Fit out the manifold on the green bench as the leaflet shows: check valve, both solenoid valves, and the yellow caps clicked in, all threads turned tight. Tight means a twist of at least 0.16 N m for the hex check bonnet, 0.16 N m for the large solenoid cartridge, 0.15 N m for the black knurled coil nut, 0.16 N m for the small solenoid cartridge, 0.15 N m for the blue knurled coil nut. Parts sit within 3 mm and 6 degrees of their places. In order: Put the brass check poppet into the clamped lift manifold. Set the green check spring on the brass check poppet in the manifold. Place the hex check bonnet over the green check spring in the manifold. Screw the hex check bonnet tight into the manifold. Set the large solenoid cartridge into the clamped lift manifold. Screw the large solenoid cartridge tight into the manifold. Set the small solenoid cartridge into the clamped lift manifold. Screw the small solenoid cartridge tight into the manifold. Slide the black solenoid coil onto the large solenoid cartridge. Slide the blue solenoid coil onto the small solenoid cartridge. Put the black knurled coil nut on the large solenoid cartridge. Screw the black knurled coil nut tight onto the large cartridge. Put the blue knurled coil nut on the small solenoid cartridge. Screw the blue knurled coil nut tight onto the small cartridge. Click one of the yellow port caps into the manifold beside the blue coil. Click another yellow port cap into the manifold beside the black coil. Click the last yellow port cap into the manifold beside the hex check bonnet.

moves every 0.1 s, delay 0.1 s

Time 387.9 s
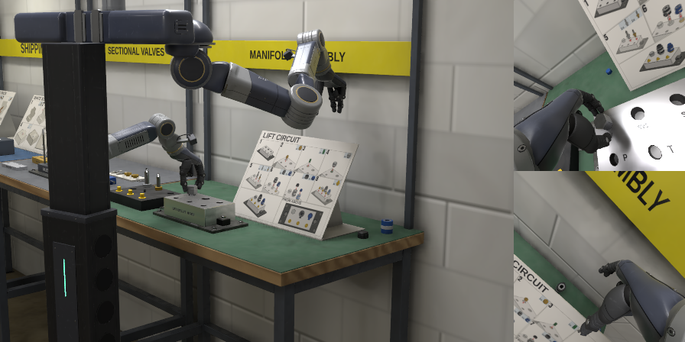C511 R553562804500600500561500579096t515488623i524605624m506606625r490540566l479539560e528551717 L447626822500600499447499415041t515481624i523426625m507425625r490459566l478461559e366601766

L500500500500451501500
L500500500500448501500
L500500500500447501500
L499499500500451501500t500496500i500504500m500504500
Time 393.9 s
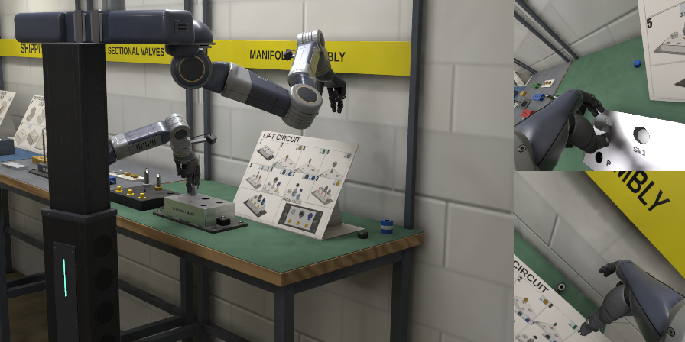C511 R553562804500600500561500579096t515488623i524605624m506606625r490540566l479539560e528551717 L447626823501600499498499400040t515481624i524426625m506426625r490460566l478461559e371601774

L499499500499449501500t500497500i500504500m500503500
L499499500499463501500t500496500m500504500
L500498499499478501500i500505500e525494494
L499499499499485501500t500497500i500504500m500504500e522498477
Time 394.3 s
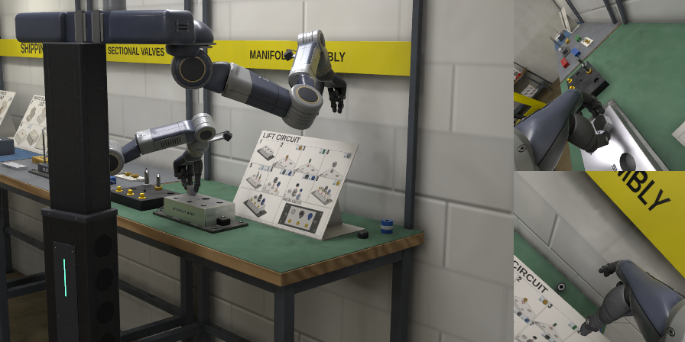C511 R554562804500600500561500579096t515488623i524605624m506606625r490540566l479539560e528551717 L447626823501600500558500418034t515478624i524429625m506429625r490460566l478461559e387596785

L498500498500487501500t500497500i500504500m500504500e521498474
L498500499500489500500t500497500i500503500e517497480
L498500499500494500500t500497500
Lt500501500i499500500m500499500
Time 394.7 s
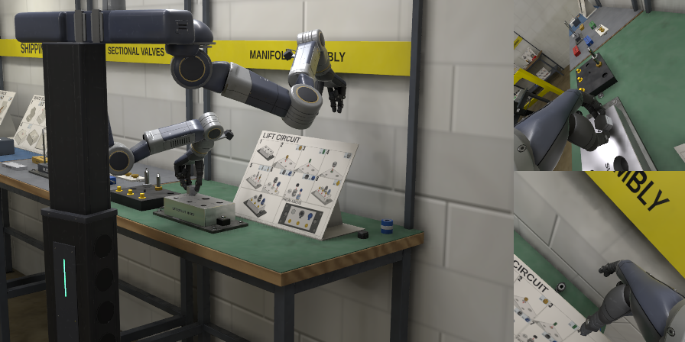C511 R554562804500600500562500579096t515488623i524605624m506606625r490540566l479539560e528551717 L447626823501600500572499430028t515476624i524432625m506432625r490460566l478461559e396595776

Lt500496499i499503499m500502499
Lt501490498i499506499m500505499r500500497l501499498
L498500499500504500500t501492498i500504499m500504499
L499500499500515500500t501492498i499504499r500500497l501499497
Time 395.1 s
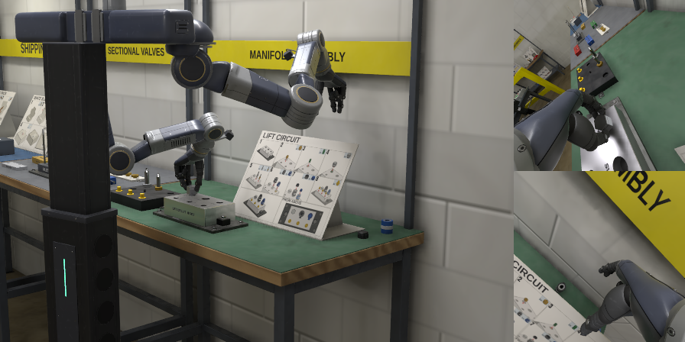C511 R554562804500600500561500579096t515488623i524605624m506606625r490540566l479539560e528551717 L447626823500600500571500430026t515475624i524434625m506434625r490459564l479461558e396595775

L499500500500528500500t500491498i499505499m500503499r500500497
L498500500500542499500m500504499l500500498
L498500500500550499500r500500497l500500498
L498500499500553500500t500489497i499506498m500505498l500500498
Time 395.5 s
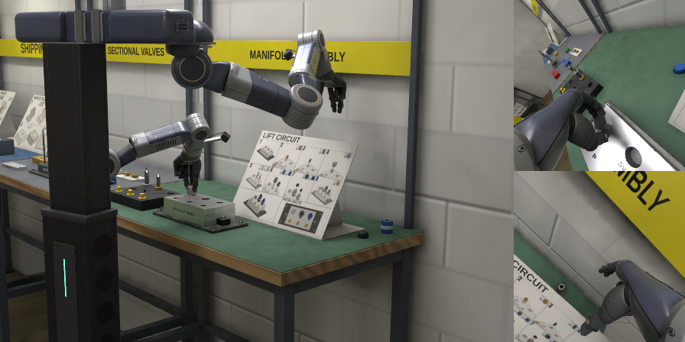C511 R554562804500600500561500579096t515488623i524605624m506606625r490540566l479539560e528551717 L447626823501600499529499404026t516474624i524434625m506434625r490459561l479460555e386599773

L499500499500553500500t500487497i499507498r500499497l500499498
L499500499500552499500m500506498l500499498
L498500499501550499500r500499498l500499498
L498500499501548499500r500499498l500499498
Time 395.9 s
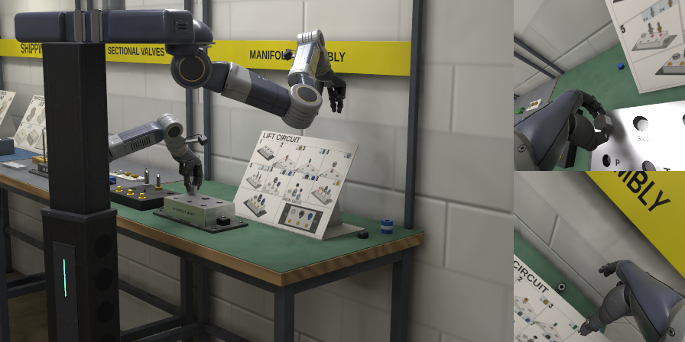C511 R553562804500600500561500579096t515488623i524605624m506606625r490540566l479539560e528551717 L447626823500600499453499412025t515474624i524434625m506434624r490459558l478459553e369601767

L498500499500547499500
L498500499500546499500
L499500499500547499500
L499500499500549500500
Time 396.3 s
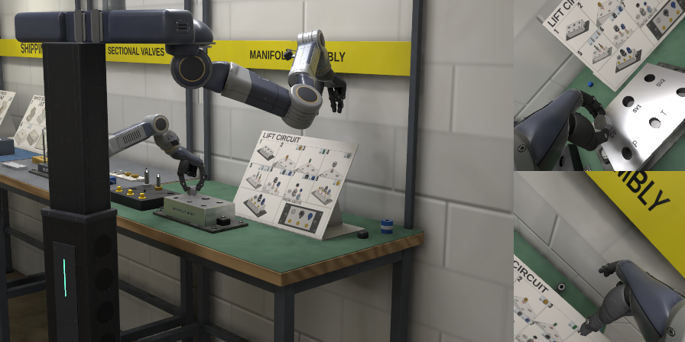C511 R554562804500600500562500579096t515488623i524605624m506606625r490540566l479539560e528551717 L447626822500600500407500463025t515473624i524434625m506433625r490458556l478458551e367601765

L498500499500552500500r499499499
L499500499500553500500
L499500499500554500500
L499500499500554500500
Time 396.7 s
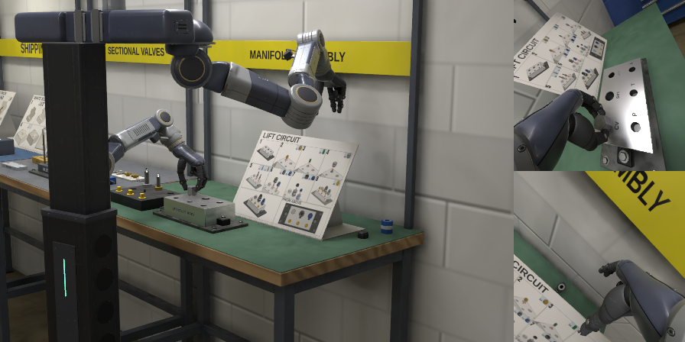C511 R553562804500600500561500579096t515488623i524605624m506606625r490540566l479539560e528551717 L447626822500600500408500539025t514474624i524434625m506434625r490457556l478458551e379599776

L498500499500554500500e530483538
L498499499500548500500
L499499499500539500500e516485528
L499499499500532500500e502485532
